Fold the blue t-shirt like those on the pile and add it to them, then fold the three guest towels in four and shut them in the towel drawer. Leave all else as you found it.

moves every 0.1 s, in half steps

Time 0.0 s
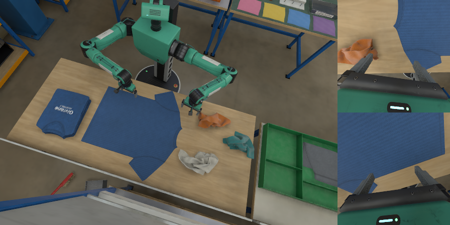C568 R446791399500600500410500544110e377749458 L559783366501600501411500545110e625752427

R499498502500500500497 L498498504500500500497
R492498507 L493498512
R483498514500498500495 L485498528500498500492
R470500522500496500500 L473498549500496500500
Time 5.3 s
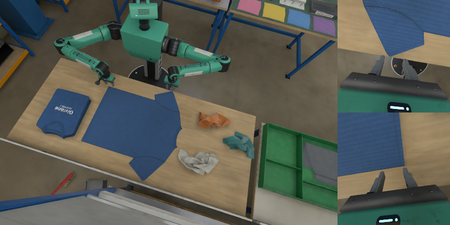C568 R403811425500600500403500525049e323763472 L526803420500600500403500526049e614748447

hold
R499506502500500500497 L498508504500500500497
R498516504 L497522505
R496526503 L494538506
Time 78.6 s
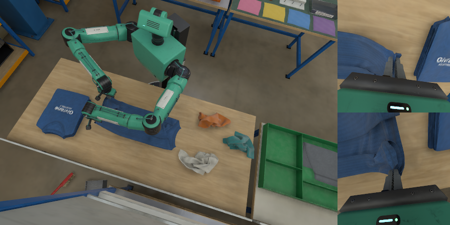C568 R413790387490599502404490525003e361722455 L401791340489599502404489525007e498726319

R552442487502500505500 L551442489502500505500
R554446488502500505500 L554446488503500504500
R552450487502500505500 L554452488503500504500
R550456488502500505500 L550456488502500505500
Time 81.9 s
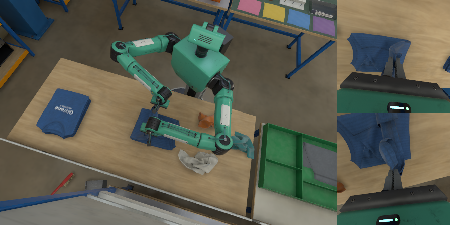C568 R502773364483598504405483524003e441709424 L490774317483598504405482525007e588720296

B492514500
hold
hold
hold
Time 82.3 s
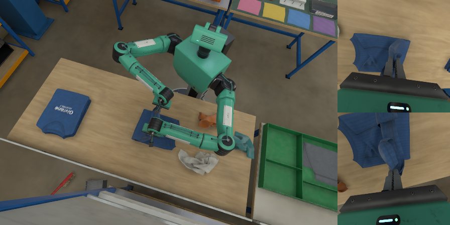C568 R504773364483599504405483524003e445709423 L492774317483598504405483525007e592720295

hold
hold
hold
R498500504
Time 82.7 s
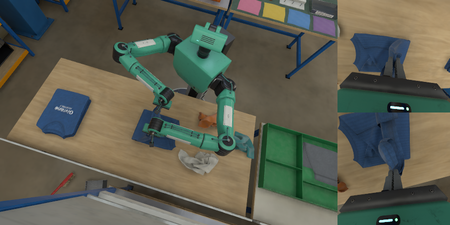C568 R504773363483599504405483524003e445709422 L492774317483598504405482525007e592720295

R504504502 L504504502
R518510501501500503500 L516512500501500503500
R534520496502500508500 L532520495502500508500
R547532493503500511500 L546530491503500511500
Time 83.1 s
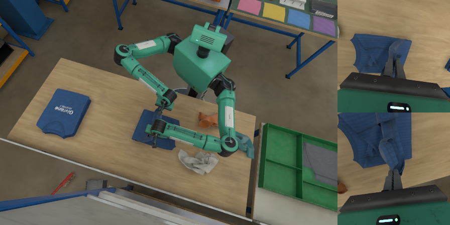C568 R509777363480598505405479524003e448710418 L496778316479598505406479525007e597722294

R552542492502500513500 L554540488503500511500
R553548490502500513500 L554548488502500513500
R552554492502500513500 L550554488504500514500
R548558492502500513500 L547558489504500514500e572536498
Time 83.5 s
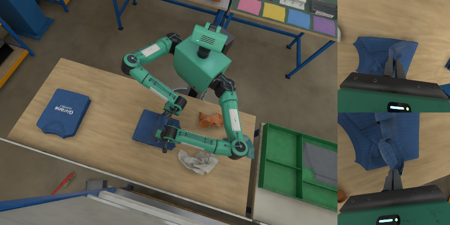C568 R519786360472596507407471524003e459713405 L507787313471596508408470524007e614731291

R543562492502500513500 L543562492503500511500
R541564492501500512500e556528451 L541564492503500511500
R535566494501500510500e553530456 L536568492503500511500
R532570495501500510500 L531570494501498510500
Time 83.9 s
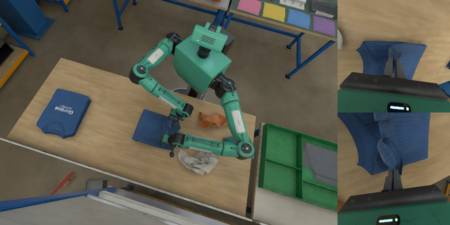C568 R529803358462592510411461523003e472719394 L517804311462592510411461523007e627738292

R527570496501500510500 L525570495501500510500
R520566497503500511500 L522566496503500511500
R514554499501500510500 L515554497503500511500
R512542499501500507500 L510542499501500507500
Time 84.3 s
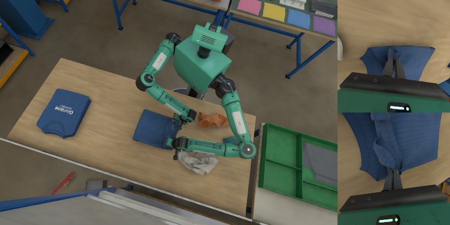C568 R533816357455589512414454522003e482728388 L521818310456589512414454522007e635745294

R506526501 L506526501500500504500
R501510503499500502500
L501500503
R501498503
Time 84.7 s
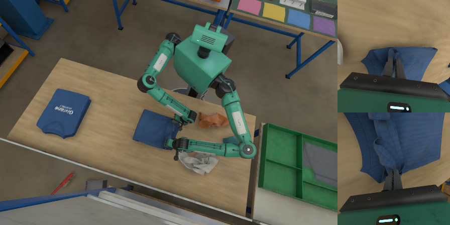C568 R533819357454588512415453523003e484730386 L522820310455588512415453523007e636747294

hold
hold
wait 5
R501504503 L496504503
R501508503500500500532 L495510504500500500527
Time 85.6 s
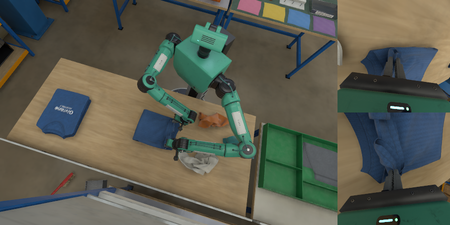C568 R534819357454588512415453523003e484730386 L521821309455588512415453523007e636747294

L495508504
hold
L501498503
hold
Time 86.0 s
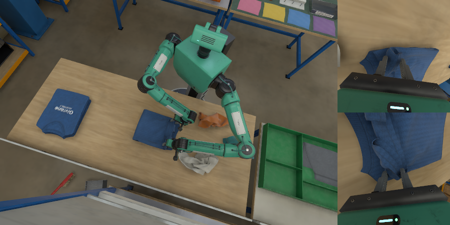C568 R534820357454588512415453522035e484731386 L521822310455588512415453522034e635748294

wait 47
R499496502 L501496503
R499486497499500497500 L502484505499500497500
R499472493498500495500 L504470509498500495500e495480497
R499456490497500489500e483474511 L505454516496500491500
